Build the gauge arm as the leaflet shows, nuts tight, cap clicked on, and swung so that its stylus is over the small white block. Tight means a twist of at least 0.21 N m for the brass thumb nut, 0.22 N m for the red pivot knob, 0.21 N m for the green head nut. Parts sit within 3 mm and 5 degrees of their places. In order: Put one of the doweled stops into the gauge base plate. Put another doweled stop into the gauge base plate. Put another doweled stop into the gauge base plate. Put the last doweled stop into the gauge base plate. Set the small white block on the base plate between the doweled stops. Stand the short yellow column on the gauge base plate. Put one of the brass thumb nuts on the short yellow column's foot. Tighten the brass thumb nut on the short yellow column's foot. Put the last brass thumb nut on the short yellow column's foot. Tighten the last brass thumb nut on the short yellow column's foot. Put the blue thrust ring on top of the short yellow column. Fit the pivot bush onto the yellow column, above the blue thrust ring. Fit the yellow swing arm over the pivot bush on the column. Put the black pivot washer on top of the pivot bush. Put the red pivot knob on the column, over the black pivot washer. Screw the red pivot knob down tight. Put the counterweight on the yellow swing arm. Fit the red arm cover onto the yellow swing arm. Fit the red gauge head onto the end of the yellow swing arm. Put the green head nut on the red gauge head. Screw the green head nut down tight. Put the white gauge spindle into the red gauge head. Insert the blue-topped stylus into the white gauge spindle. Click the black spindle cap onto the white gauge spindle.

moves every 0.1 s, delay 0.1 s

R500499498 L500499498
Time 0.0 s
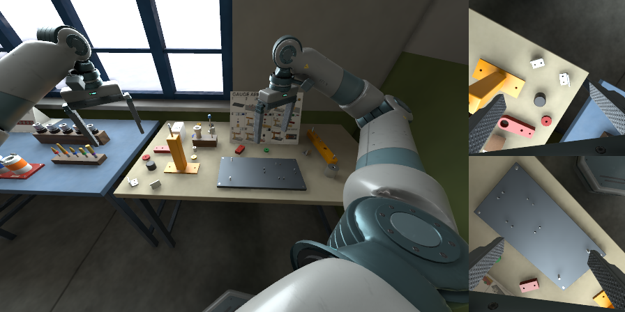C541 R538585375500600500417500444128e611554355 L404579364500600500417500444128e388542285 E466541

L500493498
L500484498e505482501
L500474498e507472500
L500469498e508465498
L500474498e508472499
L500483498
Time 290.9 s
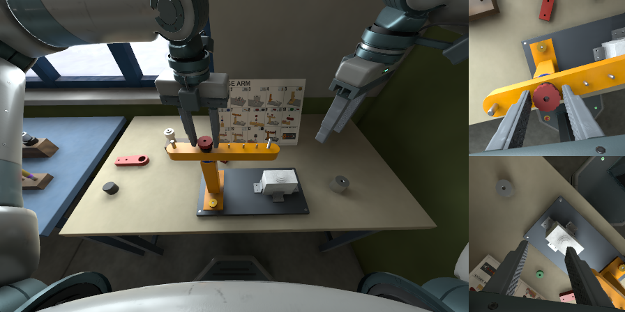C550 R563568326500600500418500442057e641522303 L484576324500600500599500512048e399515326 E500550

L499498499500423500500
L500499499500424500500e499473487
L500499499500424500500
L500499499500424500500
L499499499500423500500e502474486
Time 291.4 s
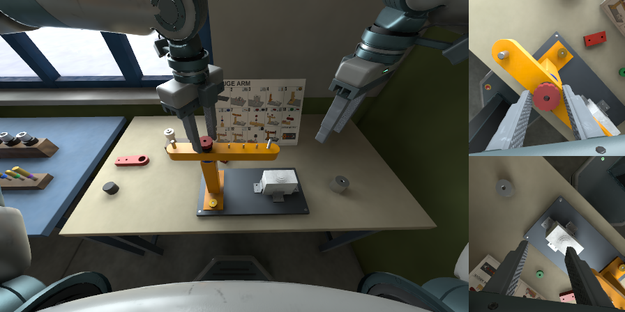C550 R563568326500600500418500442057e641522303 L484575324500600500548500588048e399506322 E500550

L499499499500423500500
L499499499501423500500e504471484
L499499499501423500500
L499499499500424500500e507471482
L499499499500424500500
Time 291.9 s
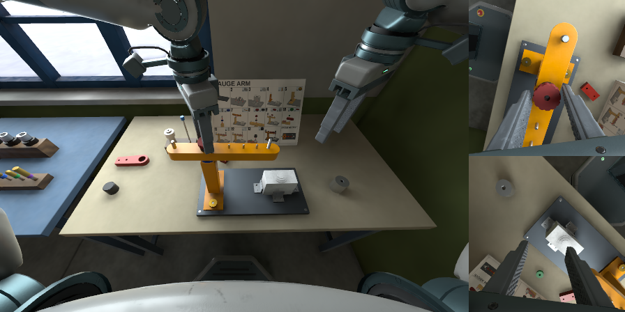C550 R563568326500600500418500442057e641523303 L484576324500600500438500578048e401492315 E500550

L500499499500424500500
L500498499500423500500e512470480
L500499499501423499500
L499499499501423499500e515467476
L499499499501424500500
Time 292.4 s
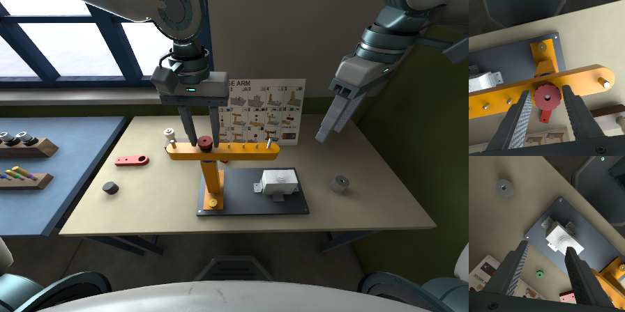C550 R563568326500600500418500442057e641522303 L484575324500600500401500484048e406479306 E500550

L499499499500426500500e520468476
L499499499500430500500
L499499499500443499500e513482485
L499499499500459499500e505494494
L499499499500476500500
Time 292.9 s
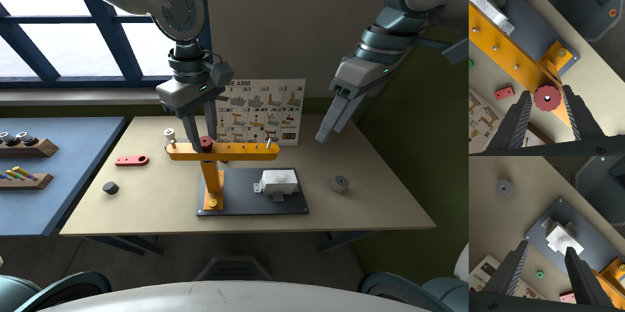C550 R563568326500600500418500442057e641523304 L484575324500600500450500414048e412470298 E500550

hold
hold
hold
hold
hold
L499499499501508500490
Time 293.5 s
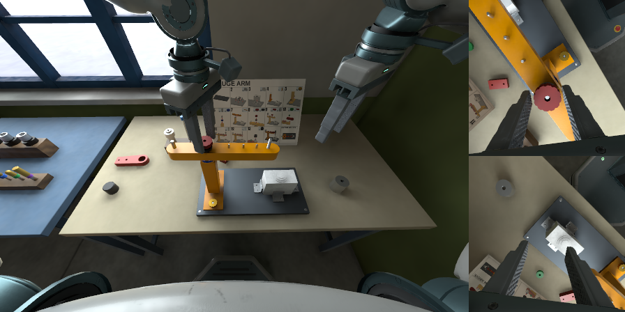C550 R563568326500600500418500442057e641522303 L484575324500600500459500409048e413469298 E500550

L499499499500517500500
L499499499500535500500
L499499499500551499500
L499500499500564499500
L499500499500571499497e481534526
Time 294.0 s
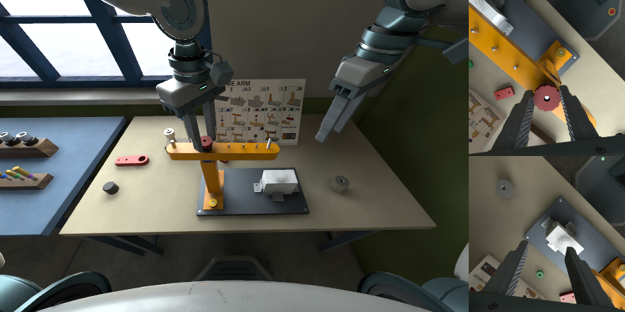C550 R563568326500600500418500442057e641522304 L484575324499600500433499425040e409474302 E500550

L500500499500575500500
L500500499500576500500
L500500499500577500500e487534523
L500500499500577500500
L500500499500577500500e491531519
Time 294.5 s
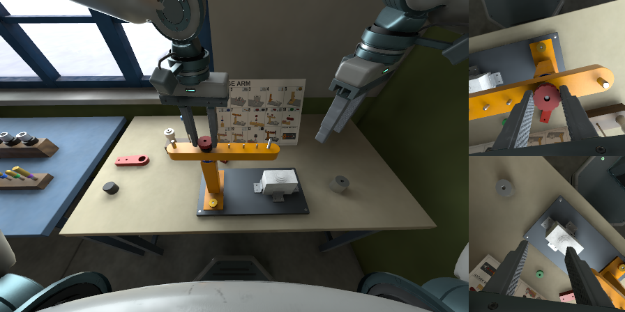C550 R563568326500600500418500442057e641522303 L484575324499600500404499527040e402489313 E500550

L500499499500576500500
L500499499500576500500e494530518
L500500499500576500500
L501500499500577500500e496530517
L501500499499577500500
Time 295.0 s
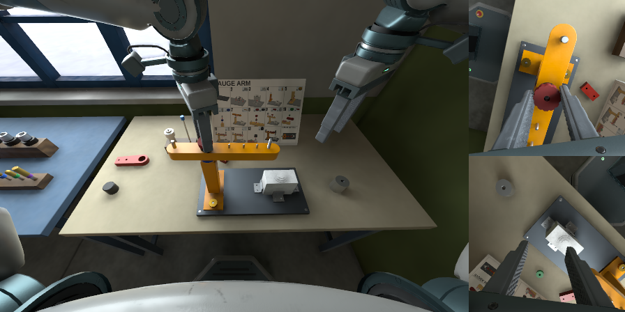C550 R563568326500600500418500442057e641522303 L484575324499600501476499597040e400501319 E500550

L501500499499577500500e498529515
L501500498499577500500
L501500498500577500500
L500500498500577499500e500528513
L500500498500577499500
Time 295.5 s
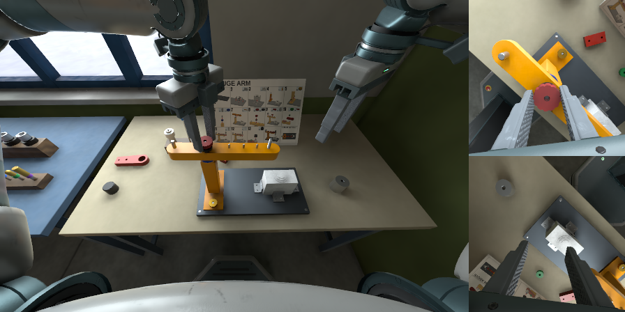C550 R563568326500600500418500442057e641522303 L484575324499600500573500568040e399512325 E500550

L500500498500576500500
L500500498500576500500
L500500498500577500500e504527511
L500500498499577500500
L500500498500577500500
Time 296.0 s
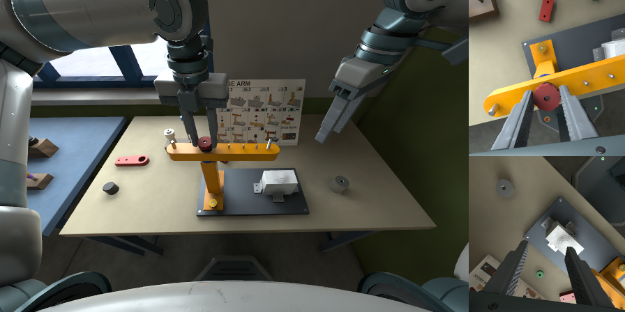C550 R563568325500600500418500442057e641523303 L484576324500600501595500470040e400522329 E500550

L500500498500574500500
L499500498500570500500e506524508
L499500498500557500500
L499500498500542500500
L499500498500524500500
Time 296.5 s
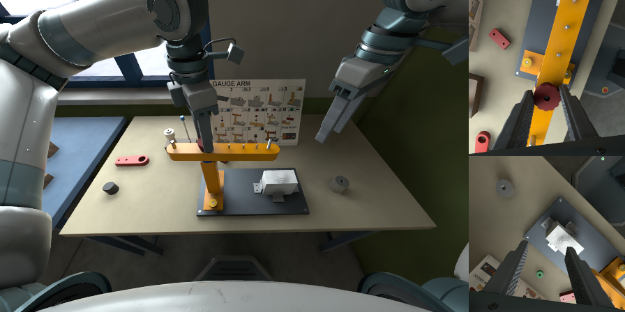C550 R563568325500600500418500442057e641522303 L484575324500600501532500405040e402530333 E500550

hold
L499500498500504500500
hold
hold
hold
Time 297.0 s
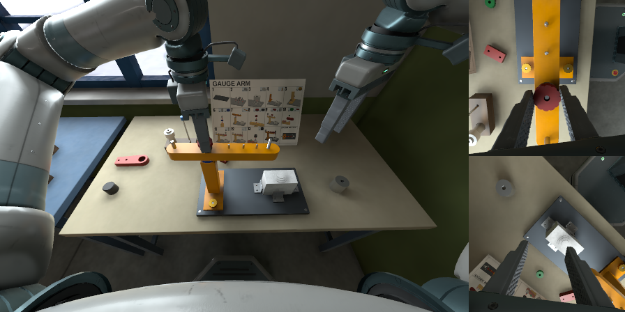C550 R563568325500600500418500442057e641522303 L484575324500600501517500401040e403531333 E500550

L499500499500492500508
L499500499500483500500
L499499499500465500500e493476491
L499499499500449500500e491465487
L499498499500436500500
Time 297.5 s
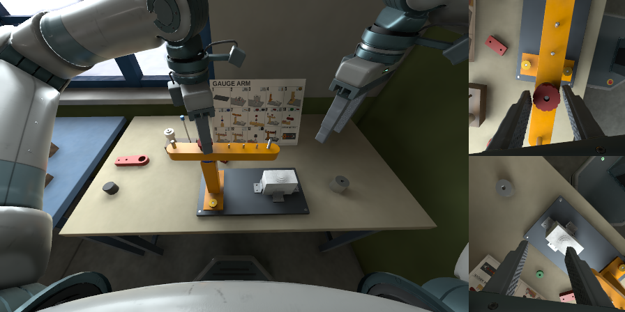C550 R563568325500600500418500442057e641522303 L484576324500600500538500408048e402529332 E500550

L499499498500429499500
L500499499500425499500e495475489
L500499499500424499500
L499499499500426499500
L499499499500429500500
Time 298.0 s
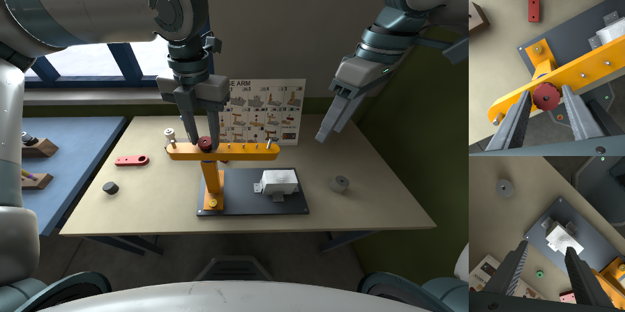C550 R563568326500600500418500442057e641522303 L484576324500600500598500481048e400516327 E500550

L499499499500430500500
L499499499500428500500
L500499499500426500500
L499499499500424500500
L500499499500424499500e501475487
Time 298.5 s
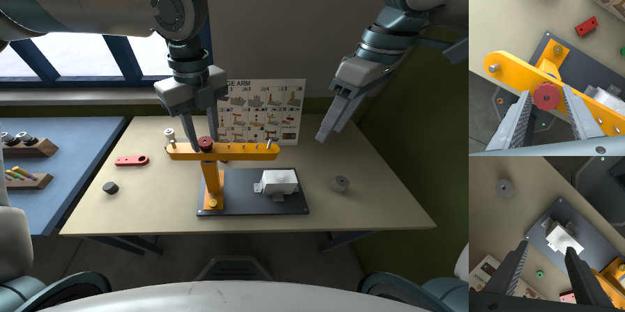C550 R563568326500600500418500442057e641522303 L484576324500600500570500572048e399508323 E500550

L499499499500423500500
L499499498500423500500
L499499498500423500500e504472485
L499499499500424500500
L499499499500424499500e506471482
